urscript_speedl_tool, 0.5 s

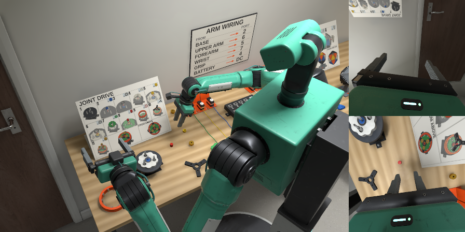R 23 1068 1084, -28 95 -12, -39 1 92, 38. L -217 732 628, -54 7 84, -84 -19 -52, 110. Base. Camera 1996, 0 69 72, 100 -1 0

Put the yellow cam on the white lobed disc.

speedl(in_tool([-0.157, 0.069, 0.117, 0.18, 0.04, -0.56]), a=5) # right
rq_move(167) # right
speedl(in_tool([-0.001, -0.001, 0.000, 0.00, 0.00, 0.00]), a=5) # left
rq_move(0) # left
set_base([0.000, 0.000, 0.000])
